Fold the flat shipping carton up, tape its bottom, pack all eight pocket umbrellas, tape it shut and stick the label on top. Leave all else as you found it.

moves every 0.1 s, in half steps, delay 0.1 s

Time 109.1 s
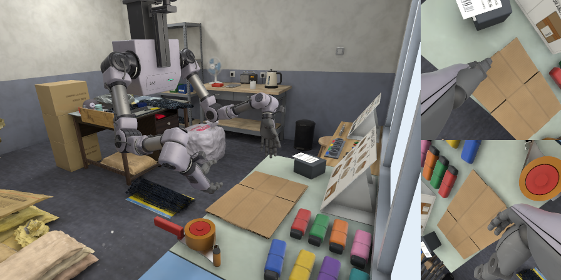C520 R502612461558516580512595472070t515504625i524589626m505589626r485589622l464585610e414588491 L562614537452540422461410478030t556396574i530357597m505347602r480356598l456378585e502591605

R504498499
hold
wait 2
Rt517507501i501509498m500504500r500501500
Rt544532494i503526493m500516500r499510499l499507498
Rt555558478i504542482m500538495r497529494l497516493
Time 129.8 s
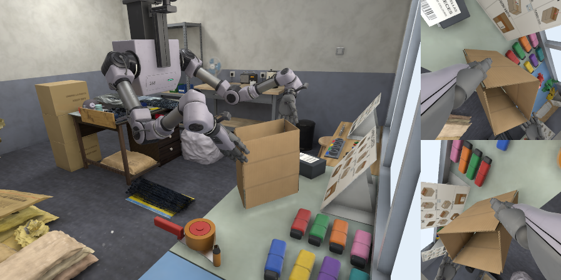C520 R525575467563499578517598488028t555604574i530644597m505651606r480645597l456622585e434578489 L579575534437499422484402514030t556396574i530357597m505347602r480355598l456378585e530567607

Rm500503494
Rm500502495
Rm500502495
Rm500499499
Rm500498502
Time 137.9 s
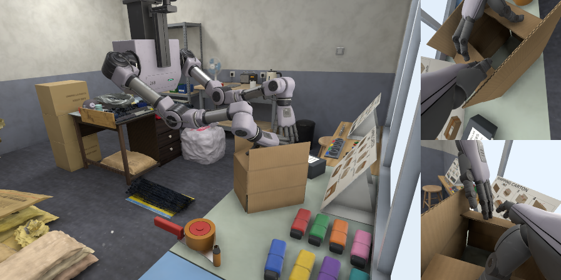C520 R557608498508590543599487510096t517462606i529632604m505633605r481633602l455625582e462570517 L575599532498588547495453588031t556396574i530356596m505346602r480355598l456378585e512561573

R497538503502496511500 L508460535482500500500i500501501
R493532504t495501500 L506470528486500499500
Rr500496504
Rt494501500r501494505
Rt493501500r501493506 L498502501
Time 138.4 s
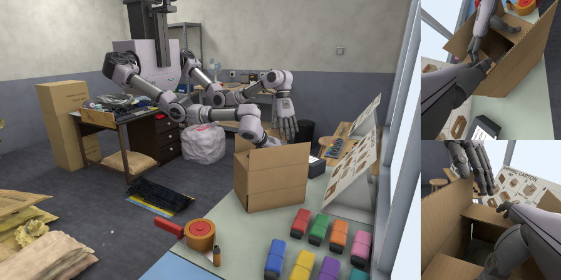C520 R557613499499590543599495513096t519462606i529632604m505633605r481637598l455625581e465562514 L576593537499593537495463593030t556396574i530357597m505347602r480355598l456378585e513566578

R490516506t492501500 L497498503
R490496506r501492507 L498486501
R491472504t492501500r501491507 L498474501
R493452503501498502500r501492507 L498466500
R496448499 L500466500
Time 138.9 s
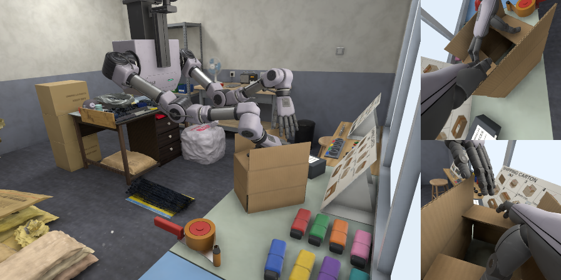C520 R557610499498590544599496513096t513462606i529632604m505633605r481633602l455625581e465563515 L576590537498593537495463593030t556396574i530357597m505347602r480355598l456378585e514565577

R498466500t499501500 L502478500
Rt501500500r500499500 L500494500
R498498501t502500500r500500499
Rt503499500r500501499
R500500500t503499500r500502499
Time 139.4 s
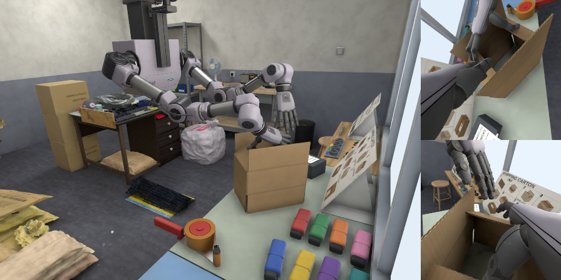C520 R556602499498590544599496514096t511463607i529632604m505633605r481629605l455625581e466563515 L576586537498593537495463593030t556396574i530357597m505347602r480355598l456378585e515563577

Rt503500500r500502499
Rt503500500r500501498
Rr500501499
Rr500501499
R491486494500506492500t501500500 L511504498496500501500
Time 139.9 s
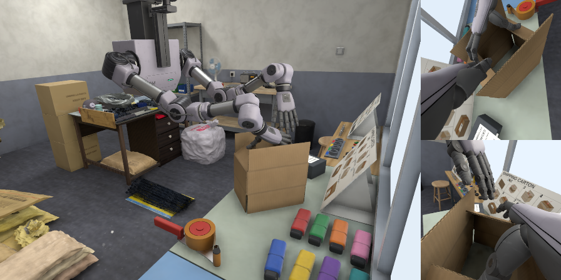C520 R556602499498590544599496514096t515462607i529632604m505633605r481632602l455625581e466563515 L576586537498593537495463593030t556396574i530357597m505347602r480355598l456378585e515563577

R477460486499512479500 L530512493492502500500
R465446483499518471500 L541516491488504499500
R463444483499518469500t499500500 L542518489486504499500
R471470485500514475500 L533528491490504500500
R485510492499508485500 L518542494
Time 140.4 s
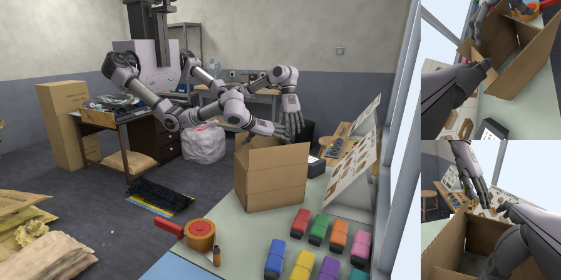C520 R551592496519589541597478503096t516462607i529632604m505633605r481633602l455625581e457576521 L583589535499595530497470595030t556396574i530357597m505347602r480355598l456378585e520560579

R502532499498504491500 L494544492504500499500
R518534504495504488500 L468534488517500498500
R527536506494502492500 L457526482527500500500
R529540509495500503500 L460522478529500501500
R526542510499494514500 L475516484523502499500
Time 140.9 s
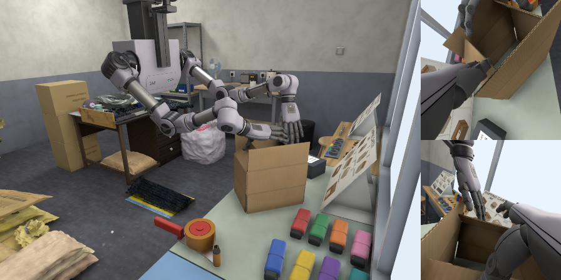C520 R553599496531588537595467499096t515462607i529632604m505633605r481633602l455625581e453581524 L580598533499592539498461592030t556396574i530357597m505347602r480355598l456378585e516560575

R520546511505490524500 L487510493513502499500
R514546510510488529500
R512548511509488531500 L497500503
R506542508507490524500 L500482516491502502500
R501538504503494515500t497500500 L506460534479502501500
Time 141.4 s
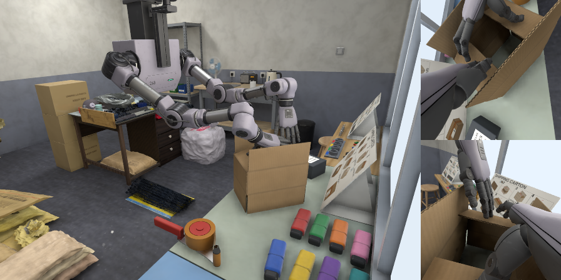C520 R558610498507590543599489507096t517462606i529632604m505633605r481633602l455625581e462568517 L577599531499588547498453588030t556396574i530356596m505347602r480355598l456378585e514558572

R497532503501496506500t496501500 L508460537482500500500
R495524505t494501500r500497503 L503480521492500500500
Rt494501500
Rt493501500r501493506
hold
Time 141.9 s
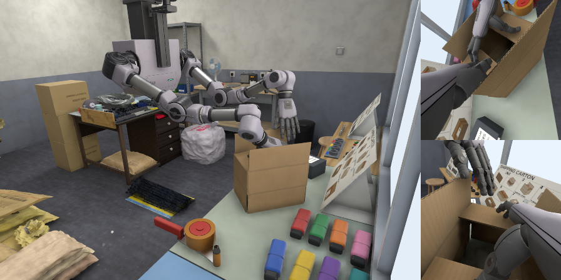C520 R558613498500590543599495510096t519462606i529632604m505633605r481637598l455625581e466562514 L578593536500593537499463593030t556396574i530357597m505347602r480355598l456378585e515563577

R492520506t492501500r501492507
R492526508t492501500r501491507
R492528508t491502500r501490508
Rr501490508
R490524508t491502500r501489509
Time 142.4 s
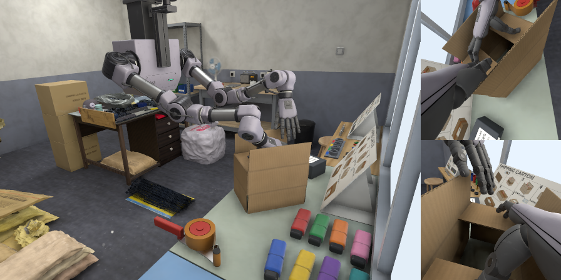C520 R558614498501590543599495509096t517462606i529632604m505633605r481636599l455625581e466563514 L578593536499593537499463593030t556396574i530357597m505347602r480355598l456378585e515563577

Rt491502500r501489509
Rt490502500r501488509
Rr501487509 L497500503498500500500
L487496511485500501500
Rt490502500r501486510 L477492521471500499500
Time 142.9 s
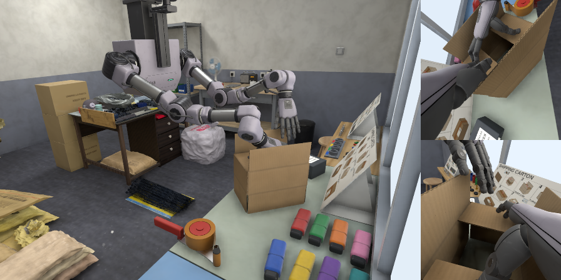C520 R559614498501590543599495509096t516462606i529632604m505633605r481636600l455625581e465563515 L578593536500594535499465594030t556396574i530357597m505347602r480355598l456378585e515563577

L469490528465500500500
Rr502485510 L466490529463500501500
L469490528463500501500
Rr502484510 L469494526463500501500
Rr502484511 L467502519463500501500
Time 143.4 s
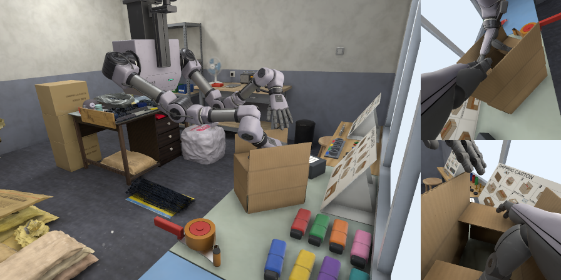C520 R559614498501590543600495508096t516462606i529632604m505633605r481636600l455625581e465563515 L571590541501600503499497600030t556396574i530357597m505347602r480355598l456378585e511579592

Rt490503501r502483511 L465510510463500501500
L463520500463500501500
Rr502483511 L463530489461500501500
Rr502482511 L463538483461500501500
L465540482461500501500
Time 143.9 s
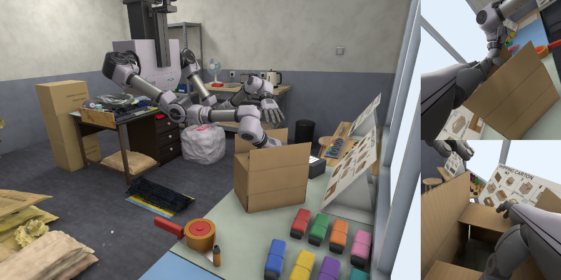C520 R559614498501590543600495508096t515462606i529632604m505633605r481634601l455625581e465563515 L562594540501595469499531595030t556396574i530357597m505347602r480355598l456378585e504592612

L463540481461500501500
L463540481463500500500
L465540482463500500500
Rt495502501 L470540481465500500500
Rt497502501 L480542487477500501500
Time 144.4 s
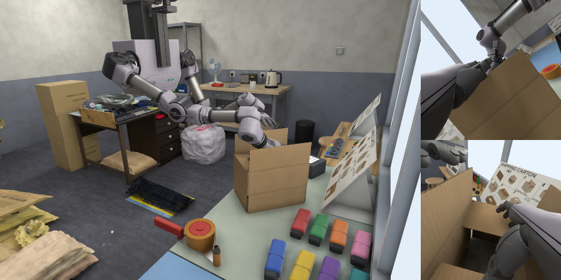C520 R558615499500590543599496510096t510463606i529632604m505633605r482621609l455625581e466563514 L553603533501579439499561579030t556396574i530357597m505347602r480355598l456378585e491599624

Rt498501501r500498501 L492544492490500500500
Rt499501501r500501500 L500536482
Rt500501501r500502499 L505526468
Rt500501501r500504498 L508520459l500499499
Rt501501500r499506497 L508520457l500499499
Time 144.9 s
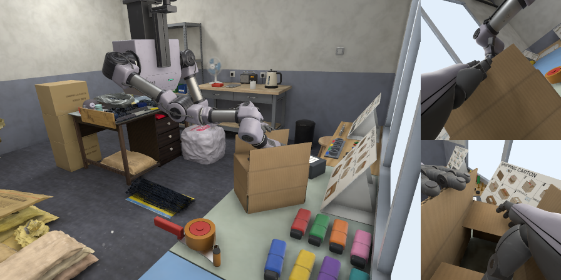C520 R558615499499590543599496510096t511463607i529632604m505633605r482621609l455625581e466562514 L553611527501573432500568573032t556396574i531354594m505346601r480354596l456377585e487600623

Rt501500500r499508496 L511526455508500502500i500503504r500502503
R495506503t502500500r499509495 L511530455516500502500r500503503l500501501
R495494497t503499500r499509494 L508526465524500502500i499505506m500502502r500503503
R494480490501502494500r499508493 L504520482528500503500
R493452476503504488500t502498499 L502514492524500502500i499505506m500502502r500503504
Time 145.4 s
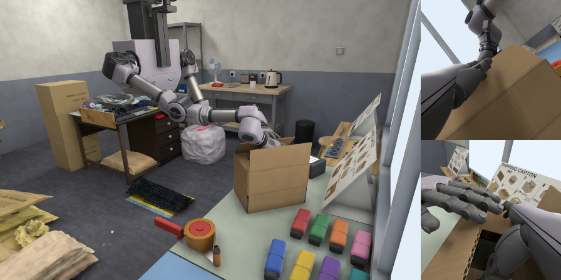C520 R558615498499590544599496511096t513464607i529632604m505633605r481632603l455625581e466562514 L555615517501578437499563578032t556396574i531354594m505346601r480354596l455377584e489598610

R493424461504504484500r500502498 L501514496518500500500i499506507l500501501
R488404456502504484500r500498502 L501516496516500502500r500503504l500502501
R475406457501504486500r500497503 L501518496518502502500i499507507
R460408460499506487500 L500524498520502501500i499507507m500499500r500502502l500502501
R450412459497506487500l500502498 L500528498520500501500i499507508l500501500
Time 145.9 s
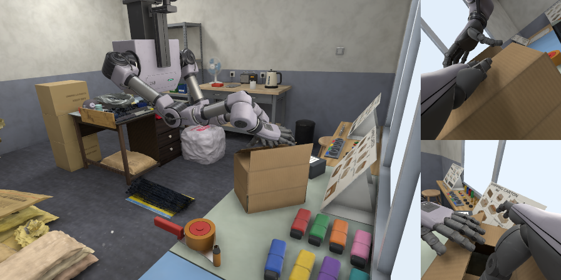C520 R554593489512589544598483507096t515462607i529632604m505633605r481634601l455625582e461567511 L556618516500586450499550586030t556396574i530356595m505347603r480356598l456379585e490596603

R431434463498504491500 L500528498520500501500l500499499
R414458463497500497500 L500526502518500500500
R402472464496500499500 L497526503518500500500i499507507l500499501
R405478467496500499500l500501499 L497524503516500500500r500499499l500500501
R433488478 L499518504513500499500i499506507r500498498
